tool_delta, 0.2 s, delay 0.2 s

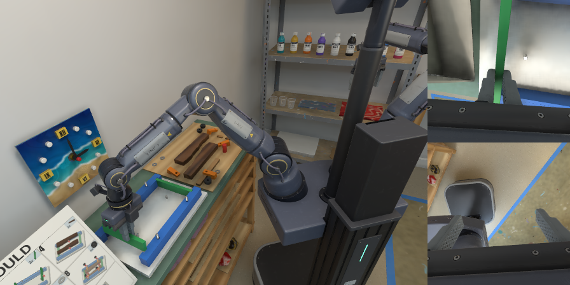R 628 455 1048, 0 100 0, 98 0 20, 110. L -308 637 472, -6 99 -12, 45 14 88, 11. Base. Camera 1591, -4 56 83, 100 7 0

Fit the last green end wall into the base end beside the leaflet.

R500500500 L500499505491500500489 B500500500
